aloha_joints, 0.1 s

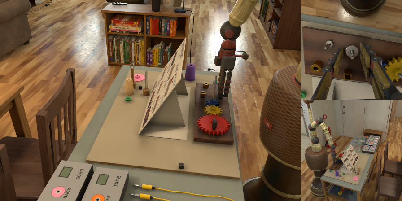R joints 31 -2 47 115 1 21 -24, 346 -184 82, 0 1 -100, 13 99 1, 42. Torso joints 248. Base. Camera 886 885 751, -16 -83 -53, -98 19 0
[0.533, -0.038, 0.815, 2.003, 0.013, 0.363, -0.411, 0.32, 0.248, 0.000, 0.000, 0.000]

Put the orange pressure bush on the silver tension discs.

[0.538, -0.092, 0.765, 2.026, 0.011, 0.443, -0.415, 0.32, 0.248, 0.000, 0.000, 0.000]
